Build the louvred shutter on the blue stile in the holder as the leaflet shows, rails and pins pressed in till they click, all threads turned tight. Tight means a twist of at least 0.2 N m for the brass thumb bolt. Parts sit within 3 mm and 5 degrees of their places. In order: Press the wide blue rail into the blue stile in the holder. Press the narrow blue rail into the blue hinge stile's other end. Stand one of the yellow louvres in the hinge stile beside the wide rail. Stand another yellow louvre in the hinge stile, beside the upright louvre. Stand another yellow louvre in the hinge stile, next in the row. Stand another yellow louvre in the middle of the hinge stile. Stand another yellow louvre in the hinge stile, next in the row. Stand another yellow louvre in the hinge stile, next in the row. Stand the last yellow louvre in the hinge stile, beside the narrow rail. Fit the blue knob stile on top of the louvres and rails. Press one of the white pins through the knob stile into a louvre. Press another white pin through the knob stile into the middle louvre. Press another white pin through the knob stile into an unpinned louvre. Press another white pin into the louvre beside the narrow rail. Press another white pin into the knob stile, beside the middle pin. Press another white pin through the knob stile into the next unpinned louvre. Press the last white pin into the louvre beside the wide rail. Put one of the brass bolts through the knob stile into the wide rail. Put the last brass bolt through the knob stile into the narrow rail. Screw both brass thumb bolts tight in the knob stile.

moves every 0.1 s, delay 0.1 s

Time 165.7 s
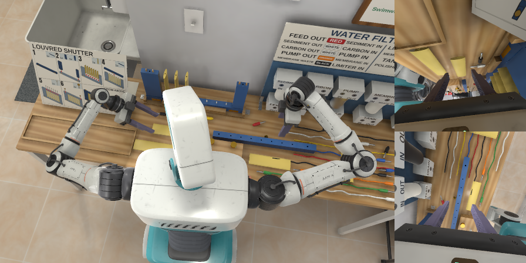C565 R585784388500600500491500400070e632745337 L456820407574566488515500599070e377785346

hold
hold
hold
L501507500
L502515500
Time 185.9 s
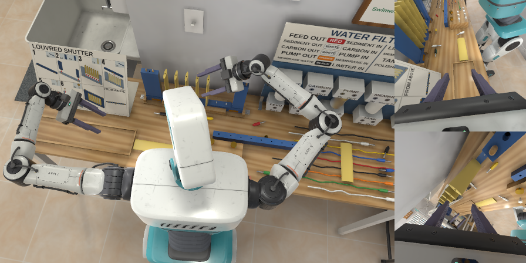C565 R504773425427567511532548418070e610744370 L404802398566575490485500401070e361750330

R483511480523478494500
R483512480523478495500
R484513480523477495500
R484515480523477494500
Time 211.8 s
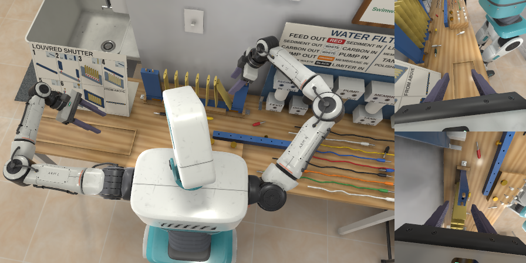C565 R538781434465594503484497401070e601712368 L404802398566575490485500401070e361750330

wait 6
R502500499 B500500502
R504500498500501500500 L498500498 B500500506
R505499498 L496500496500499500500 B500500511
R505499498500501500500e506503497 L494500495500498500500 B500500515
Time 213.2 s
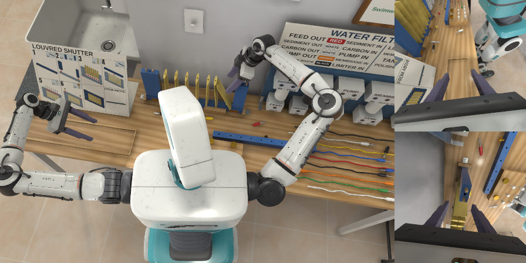C565 R534781435464593502487497401070e601713372 L394802388566575497495500400070e360738317

R515500495500503500500 B500500517
R515500496500503500500 L501500501 B500500515
R514501496500503500500 L502500503500501500500 B500500511
R511500496500502500500 L504500505500502500500 B500500506
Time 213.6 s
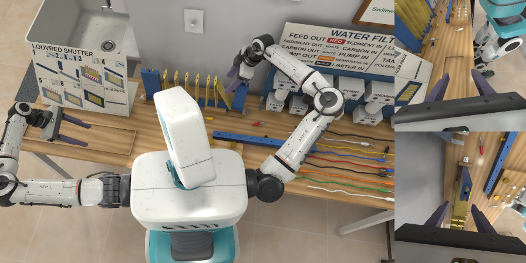C565 R535781435464593502487497401070e603713373 L391802383567575500500500400070e359740310

R510499497500502500500 L505500506
R508500498 L505500506500502500500
R506501498499501500500 L504500505
L502500503
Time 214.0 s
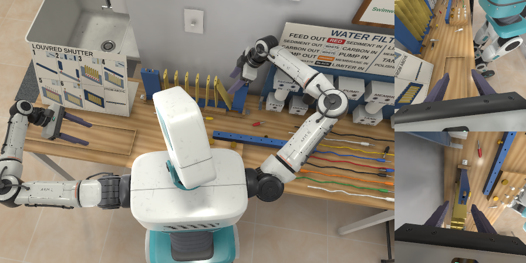C565 R538781434464593503485497401070e605713371 L393802386567575498498500400070e359749312

R501500499500501500500
hold
Le500505501
hold
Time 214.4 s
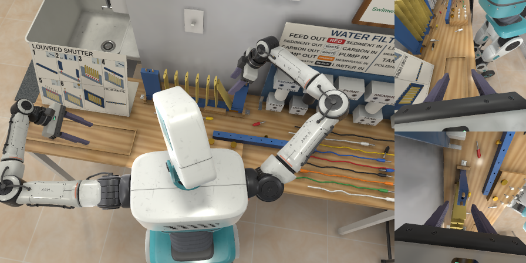C565 R538782433464593503484497401070e606713371 L393802386566575498498500400070e359750313

hold
hold
R493505500500500495500
R486509500500500490500
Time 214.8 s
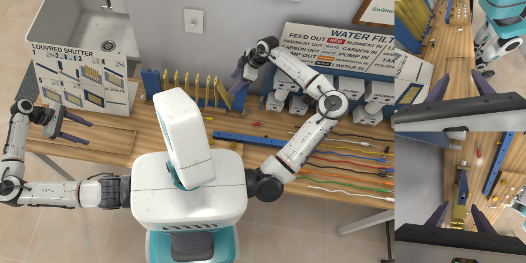C565 R537782433467594503484497401070e604713371 L393801386566575498498500400070e359750313

R481511501501499489500
R481512501501500492500
R485511501500500496500
R489509502
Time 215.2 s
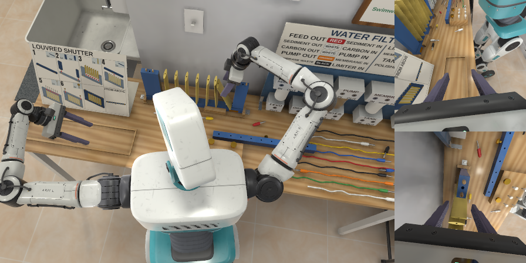C565 R529787434478598503484500401070e594709377 L393802386567575498498500400070e359750313

R493505502
hold
hold
hold
R500500499500500500468
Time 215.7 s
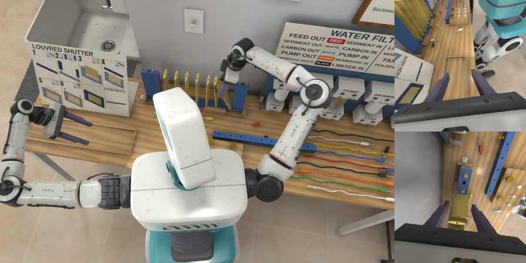C565 R528788434478598503485500401070e592709378 L393802386567575498498500400070e359750313

hold
R501500500
hold
hold
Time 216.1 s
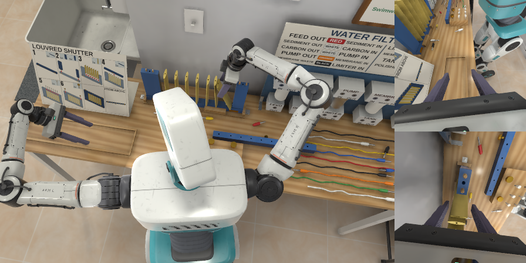C565 R528788434478598503485500401055e593709378 L393802386567575498498500400070e359750313

hold
hold
hold
hold
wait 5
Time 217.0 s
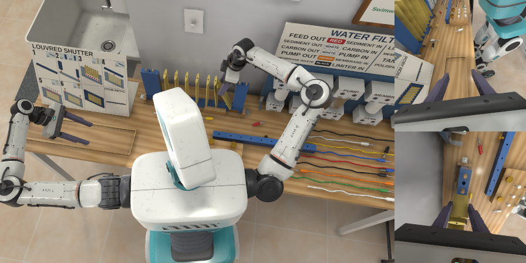C565 R528788434478598503485500401049e593709378 L393802386567575498498500400070e359750313

hold
hold
R505493500501500504500
R510486499502500509500
R513484499502500513500
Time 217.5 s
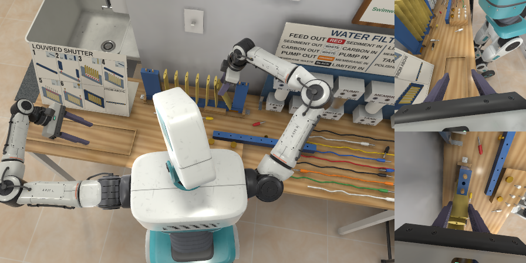C565 R529786434475597504485500401049e598710375 L392802386567575498498500400070e359750313

R512487499502500514500
R509492500502501514500
R507496500502501514500
R507498499502500513500e520514486
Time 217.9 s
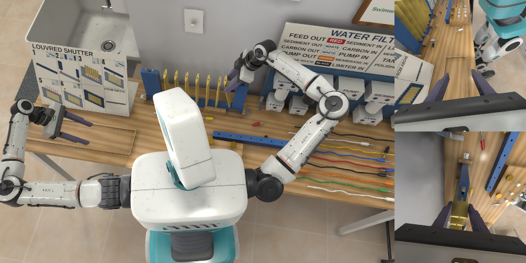C565 R534782434455589508484500401049e610717368 L393802386567575498498500400070e359750313

R508499500502500512500e516509486
R505500500501500507500
hold
hold
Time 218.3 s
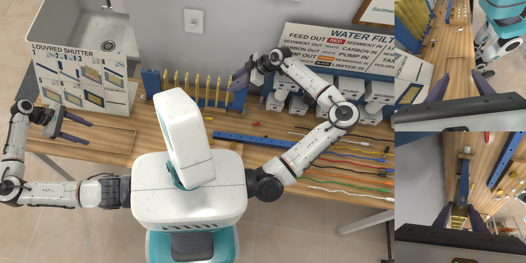C565 R536781434443582509484500401049e614719364 L393802386567575498498500400070e359750313

hold
hold
hold
hold
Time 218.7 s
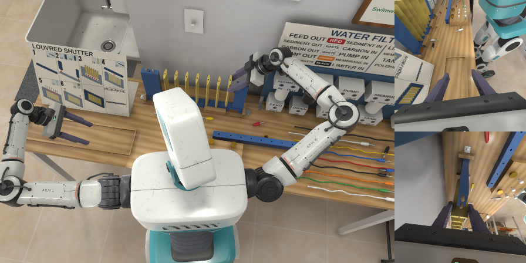C565 R536781434443582509484500401049e614719364 L393802386567575498498500400070e359750313

hold
hold
R500501500
R500502499e499496499
R501504499e498494499
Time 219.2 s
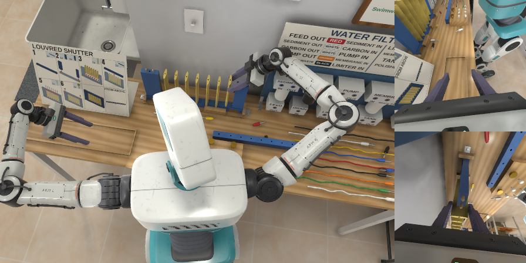C565 R536782434443582509484500401049e614719364 L393802386567575498498500400070e359750313

R500504500e498496500
R500505500e499500501
R500505500e500501501
R500505500e500501501 L500500500
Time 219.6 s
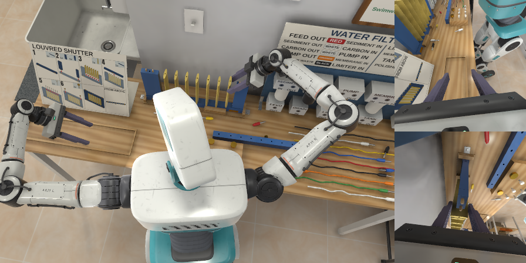C565 R536784434443582509484500401049e614718364 L393802386567575498498500400070e359750313

R500505500
R500506500
R500505500
hold
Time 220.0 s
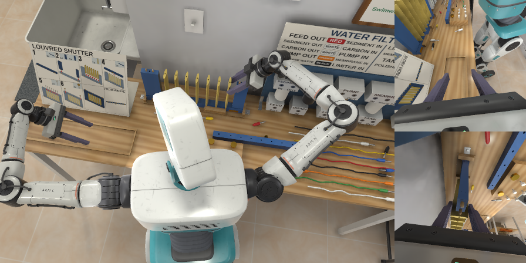C565 R536786434443582509484500401049e614718365 L393802386567575498498500400070e359750313

hold
R500500500500500500521
hold
hold
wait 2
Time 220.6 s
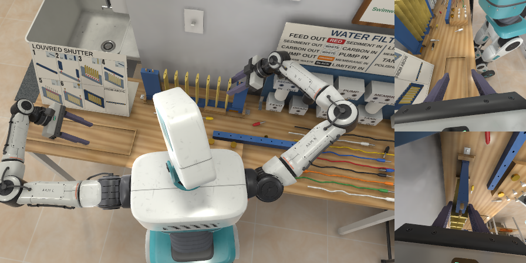C565 R536786434443582509484500401066e614718365 L393802386567575498498500400070e359750313

hold
hold
hold
hold
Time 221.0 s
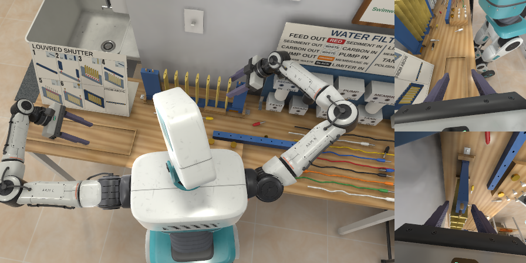C565 R536786434443582509484500401070e614718365 L393802386567575498498500400070e359750313

R500498500
R500486500
R501473499
R501467494499501499500
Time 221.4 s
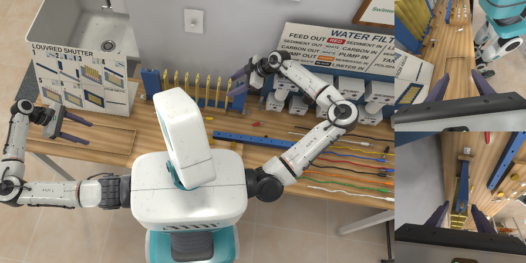C565 R536782434443582509484500401070e614716364 L393802386567575498498500400070e359750313

R502467487498502498500
R504467477497504497500
R507467468495506496500
R509468463494507495500
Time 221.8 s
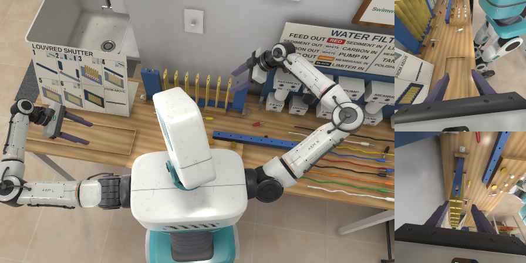C565 R538768426447584509479497402070e615710356 L393802386567575498498500400070e359750313

R510469462494508494500
R512470461493509493500e506491475
R513471460492510493500
R516473460492512492500
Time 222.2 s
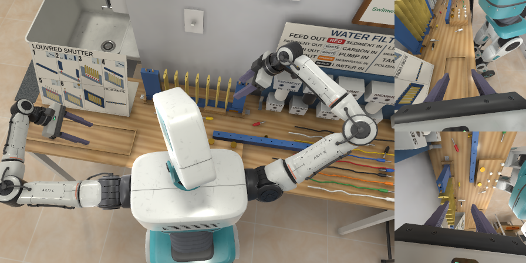C565 R543754410456589508466492407070e618706344 L393802386567575498498500400070e359750313

R520476461491514490500
R523483466491515489500
R524491472492516489500
R526501481492516489500
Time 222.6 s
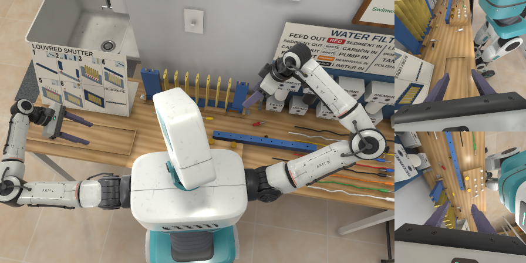C565 R552745394470595506445488418070e619702334 L393802386567575498498500400070e359750313

R527510490493515489500
R529520500494516489500
R530528507495516489500
R528531512496514490500e500502508
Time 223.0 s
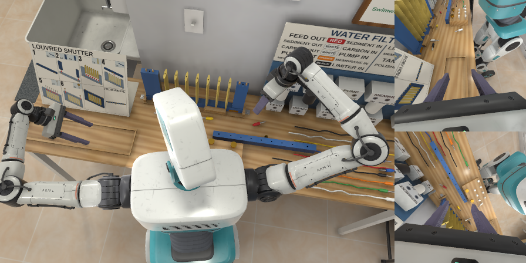C565 R564751391487599502425492435070e618701333 L393802386567575498498500400070e359750313

R523531515498512491500
R518526514499509493500
R512519510499506495500
R506510505
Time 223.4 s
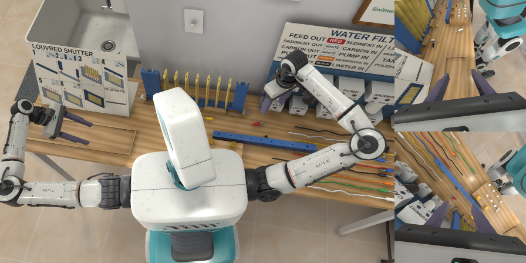C565 R573763397499600500415499448070e618701337 L393802386567575498498500400070e359750313

hold
hold
R500499500
hold
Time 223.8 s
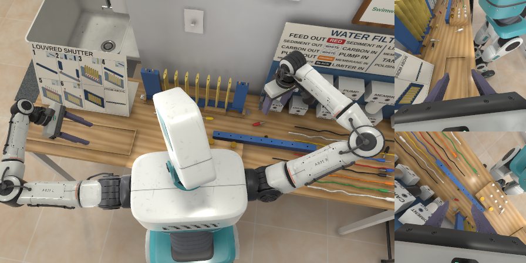C565 R574765398500600500414500449070e618701337 L393802386567575498498500400070e359750313

hold
B500500495
B500500481
B500500465
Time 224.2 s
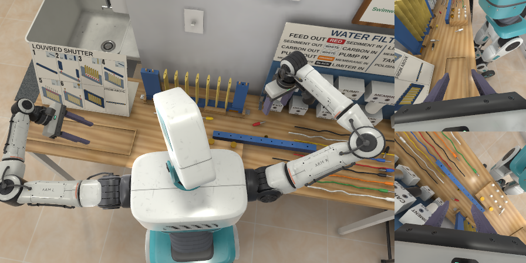C565 R576764396500600500413500451070e618701334 L394802388567575497495500400070e359750316

L501500500 B500500458
R501500500 B500500464
B500500481
R499500500 L499500500
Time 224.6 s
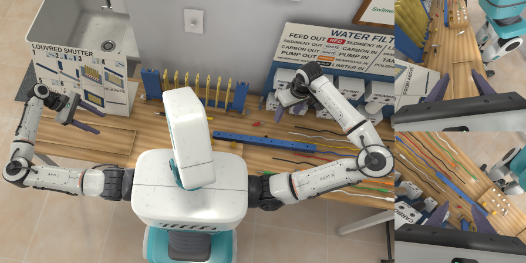C565 R586765388500600500408500460070e621701322 L404802398566575490485500401070e361750330

hold
hold
hold
hold
hold
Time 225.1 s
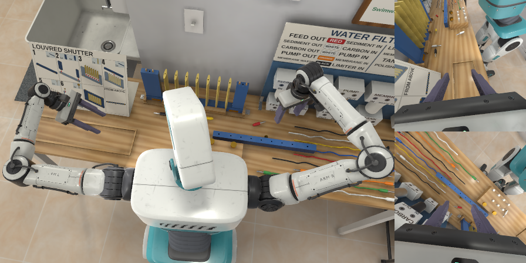C565 R585765388500600500408500460070e621701322 L403802398566575490486500401070e361750329

R503501499
R506501499500501501500
R509502498501503501500e504504493
R512504497501503501500e504505490
R514505495501503502500e506508488
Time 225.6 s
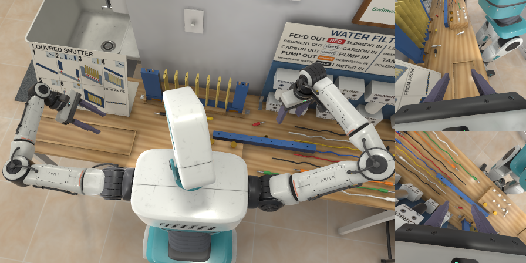C565 R589766387499600501407499463070e623703319 L403802398566575490486500401070e361750329

R516507494501504502500e507510487
R517509493501505502500e508512487
R517511493500505503500e509515486
R517513492500504504500e510518486
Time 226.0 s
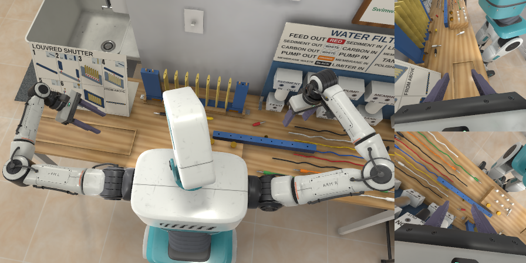C565 R595769385495600502405496468070e627709313 L403802398566575490486500401070e361750329

R515517492500503505500e510521486
R513520492500503505500e510523487
R509523492500502506500e510526489
R505525493499501506500e510528491
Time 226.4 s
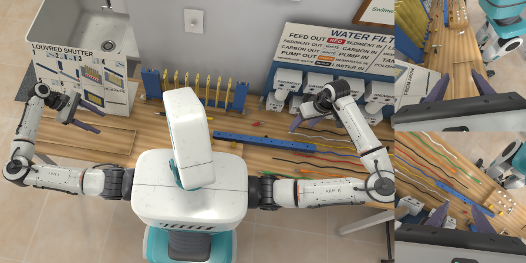C565 R601776382487599503404488473070e631720307 L403802398566575490486500401070e361750329

R500528494499499506500e509531495
R495529496499497507500e508533499
R489530499499496507500e507533503
R484530501499494507500e506533508
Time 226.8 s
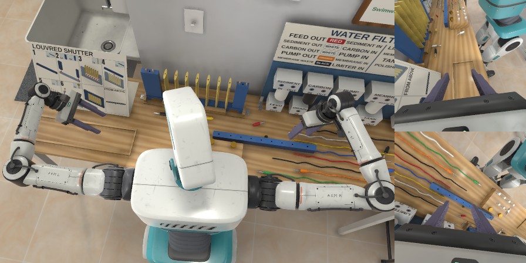C565 R600789380476597501407478471070e635734307 L403802398566575490486500401070e361750329

R478530502499491506500e505532513
R473528504499489505500
R470527505499488504500e501530523 Le499500500
R468525505499486503500e499525526 Le499500500
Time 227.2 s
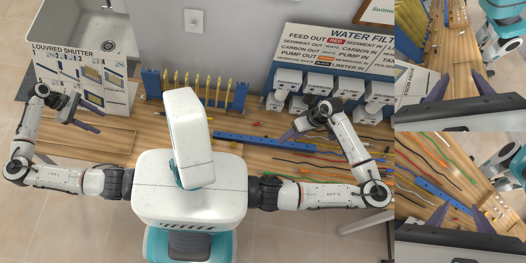C565 R590802381468595496414469458070e636748315 L403802398566575490486500401070e361750329

R466521506500485502500e498518529
R466518506501484500500e495515533
R467516505501482499500e494512533
R470515504501482497500e492505535
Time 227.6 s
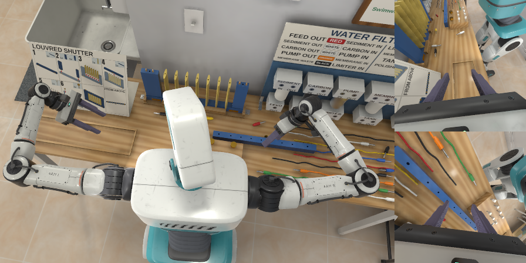C565 R575811383469594488427468440070e634755329 L403802398566575490486500401070e361751329

R474513504501482495500e490499537
R478510503502482494500e488495536
R483509503502482493500e488491533
R488508503502483491500e488487531
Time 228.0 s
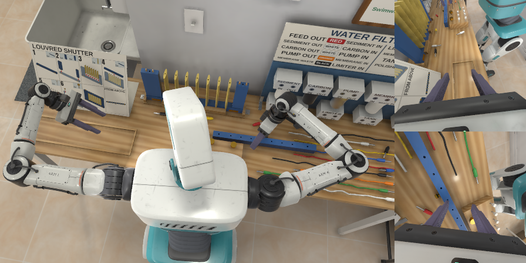C565 R564816384481596482445474421070e629753344 L403802398566575490486500401070e361751329

R493506504503484490500e486486529
R497504504503485489500e487482526
R501504504503486489500e487480523 Le500501499
R505502505503487489500e487480519
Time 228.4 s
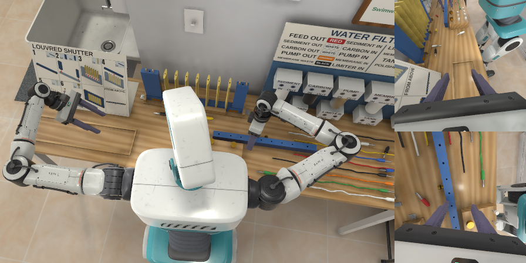C565 R562819386500599484462485409070e623746356 L403802398566575490486500401070e361751329

R508500505502489489500e488480516 Le500498500
R510499506502490489500e487480515
R510498506502491490500e487481513
R511498506502493491500e490483509
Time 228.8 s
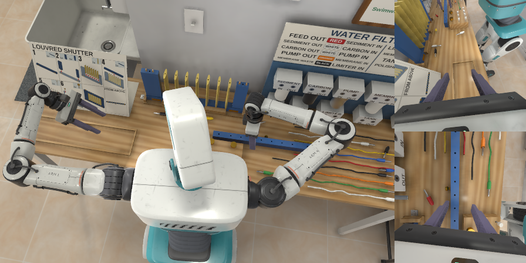C565 R566819389519598489476494403070e617737362 L403802398566575490486500401070e361750329

R511497505502494492500e491486507
R509497504502495493500e493487505
R507497503502497494500e494489504
R505498503501498496500e495492503
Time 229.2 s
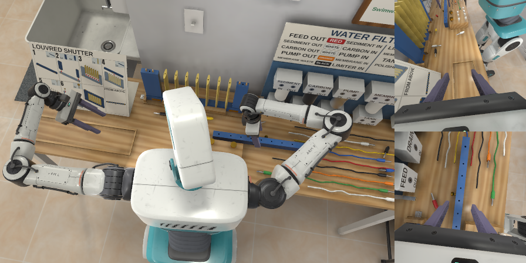C565 R570818391531595494484499401070e614731364 L403802398566575490486500401070e361751329

R504499502500499498500
hold
hold
hold
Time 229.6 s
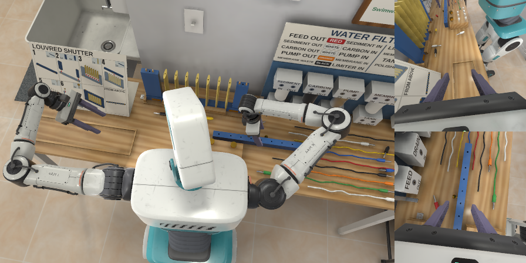C565 R571817391533594495486500401070e613730365 L403802398566575490486500401070e361751329

R501509499500500500480
R502518499
R502523499
R500523500
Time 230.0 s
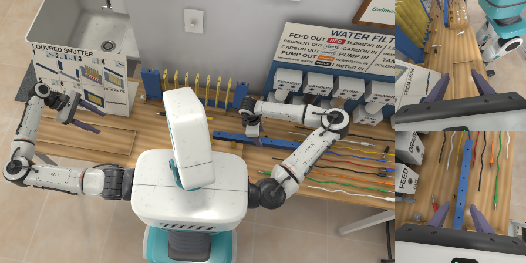C565 R572823391534594495485500401050e613734366 L403802398566575490486500401070e361751329

R499519500
R500514500
R500508500
hold
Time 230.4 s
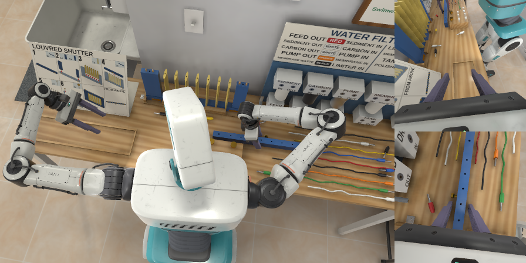C565 R572830391534594495486500401050e613737367 L403802398566575490486500401070e361751329

hold
hold
R500500500500500500466
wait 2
R501499500
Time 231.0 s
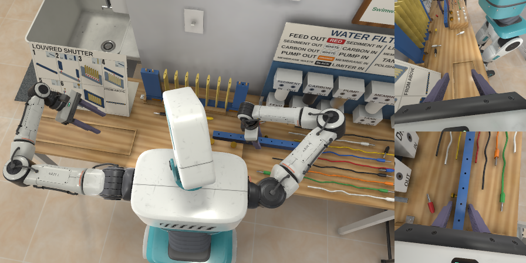C565 R572830391534594495486500401029e613737367 L403802398566575490486500401070e361751329

hold
hold
hold
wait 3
R499484500
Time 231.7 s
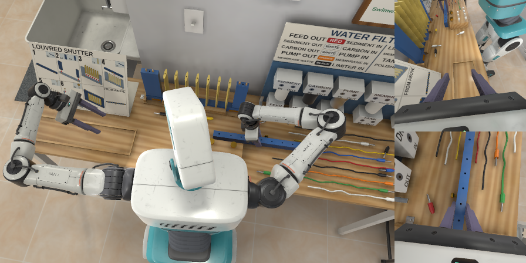C565 R572830391533594495486500401028e613737367 L403802398566575490486500401070e361751329

R499468501501501500500
R495455501503505501500e503477491
R491449501505509502500e502475490
R487447502507514504500e502476489
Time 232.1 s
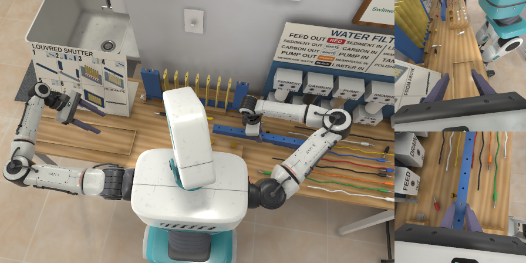C565 R570812391531595497478504402028e615728363 L403802398566575490486500401070e361750329

R483447503509518505500e502478489
R481447504509521506500e500478490
R480448505509522507500e497478491
R479448506509523507500e495476492
